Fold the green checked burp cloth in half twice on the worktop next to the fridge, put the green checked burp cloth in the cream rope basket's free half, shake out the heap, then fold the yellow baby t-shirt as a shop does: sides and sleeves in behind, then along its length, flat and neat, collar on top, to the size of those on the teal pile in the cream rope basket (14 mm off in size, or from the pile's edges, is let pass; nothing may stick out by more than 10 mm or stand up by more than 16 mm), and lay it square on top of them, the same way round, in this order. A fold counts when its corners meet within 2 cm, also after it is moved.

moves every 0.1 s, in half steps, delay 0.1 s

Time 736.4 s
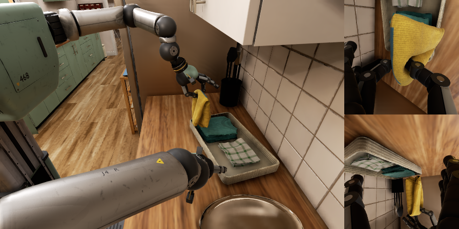C533 R520621354520571568404500529127t500424645i523574647m500574647r477574647e450538261 L528590431554584511418555484002t500512644i523422645m500493646r477422645e453516484

L527498507500500496500
L525498507500500496500
L527496507502500496500
L527498507502500496500
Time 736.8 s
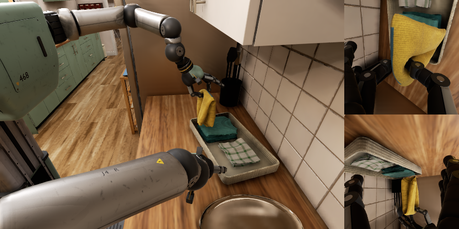C533 R520621354520571568404500529127t500424645i523574647m500574647r477574647e450538261 L534590432555583511419556484002t500512644i523422645m500493646r477422645e454516483

L527500505500500496500
L527500507500500496500
L527498507500500496500
L527498507502500496500
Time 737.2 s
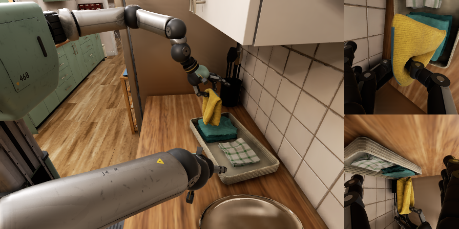C533 R520621354520571568404500529127t500424645i523574647m500574647r477574647e450537261 L541590433557581511420558484002t500512644i523422645m500493646r477422645e455517482

L529498505502500496500
L527500507502500496500e511500487
L525500505500500496500e507496487
L521500504500500496500e509502489
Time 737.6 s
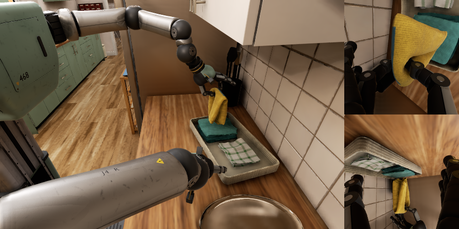C533 R520621354520571568404500529127t500424645i523574647m500574647r477574647e450537261 L548590435559580512422561484002t500512644i523422645m500493646r477422645e456517480

L515500504
L508498503
L504498504500500498500
hold
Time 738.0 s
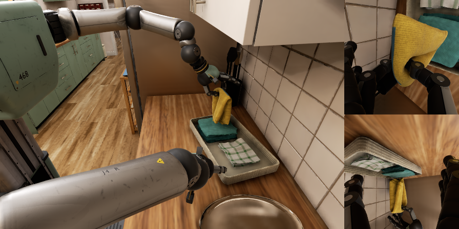C533 R520621354520571568404500529127t500424645i523574647m500574647r477574647e450537261 L552590435560579512423562484002t500512644i523422645m500493646r477422645e457517479

hold
hold
hold
L498498500
hold
